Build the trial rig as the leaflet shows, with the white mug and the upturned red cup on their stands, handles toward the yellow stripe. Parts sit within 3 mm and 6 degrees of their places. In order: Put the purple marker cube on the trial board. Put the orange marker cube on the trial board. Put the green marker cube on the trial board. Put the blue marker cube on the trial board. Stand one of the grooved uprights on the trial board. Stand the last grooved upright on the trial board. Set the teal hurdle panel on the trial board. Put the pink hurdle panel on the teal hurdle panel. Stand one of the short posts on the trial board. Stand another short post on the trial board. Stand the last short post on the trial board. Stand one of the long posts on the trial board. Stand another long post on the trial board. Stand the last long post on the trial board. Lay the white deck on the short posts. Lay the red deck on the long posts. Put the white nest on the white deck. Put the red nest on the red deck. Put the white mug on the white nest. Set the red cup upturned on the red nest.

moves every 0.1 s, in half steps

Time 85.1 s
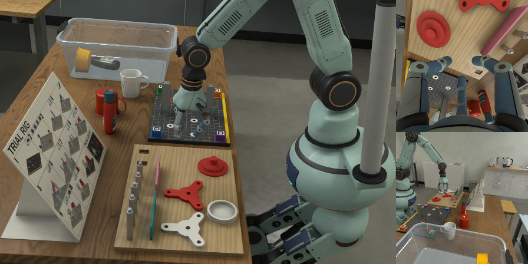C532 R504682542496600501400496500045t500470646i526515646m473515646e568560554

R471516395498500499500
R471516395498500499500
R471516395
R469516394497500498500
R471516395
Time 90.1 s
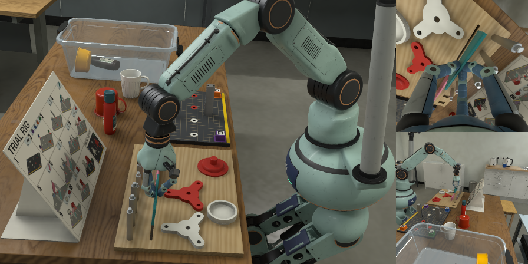C532 R488688484499600499400499496002t500489646i505505646m494505644e548582526

R509430574501480498500
R511446589501472498500
R512462599501468498500
R513474604502466501500
R512482606502464501500
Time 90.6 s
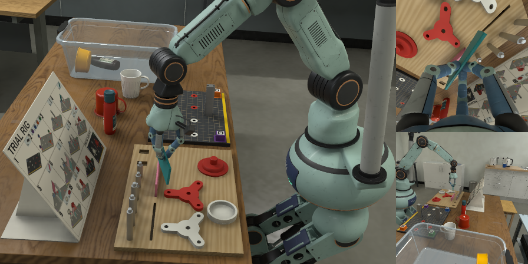C532 R491677510499600499405498469002t500489646i505505646m494505644e557569541

R513482609501464498500
R512484606501464498500
R511484603503464499500
R512482606503464499500
R512482606503466499500
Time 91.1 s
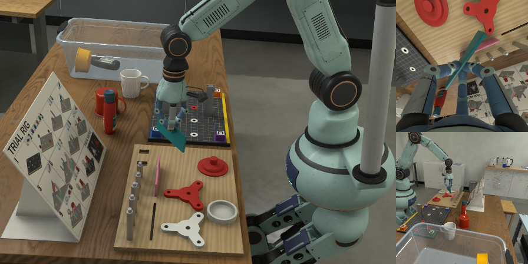C532 R495672538500600499421499439002t500489646i505505646m494505644e565562552

R512484606501466498500
R514484607501464498500
R512482606502464501500
R512484606502466501500
R512484606503466499500
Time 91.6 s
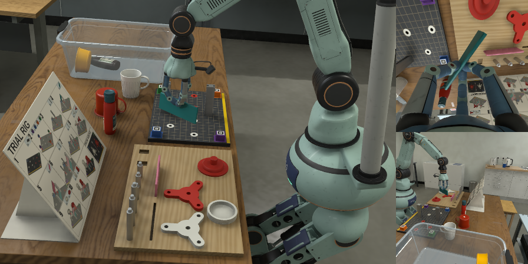C532 R498668568500600499445499417002t500489646i505505646m494505644e571559561

R510484605503464499500
R512484606502464501500
R514484607500464500500
R511482608503464499500
R511484608503464499500
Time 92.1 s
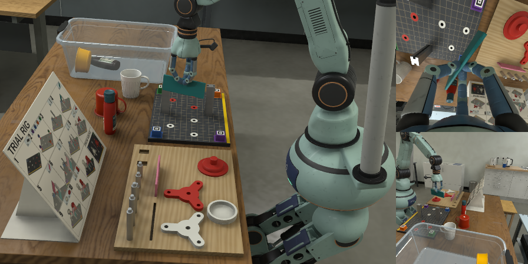C532 R502663597500600499476499403002t500489646i505505646m494505644e572559567

R511486608503464499500
R512488606502468501500
R512496606502472501500
R512506599501480498500
R509520574501488498500
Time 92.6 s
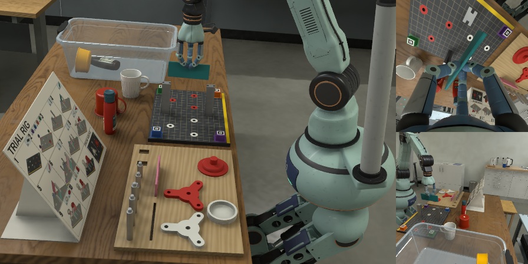C532 R505662624501600499500499400002t500489646i505505646m494505644e568562577

R505528545
R503526521
R500520507
R500512500
R498506499
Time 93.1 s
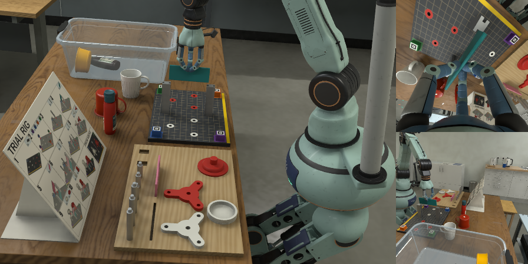C532 R506668628501600500502500400002t500489646i505505646m494505644e565565581

R500502500502500501500
hold
hold
hold
R500504493508500498500
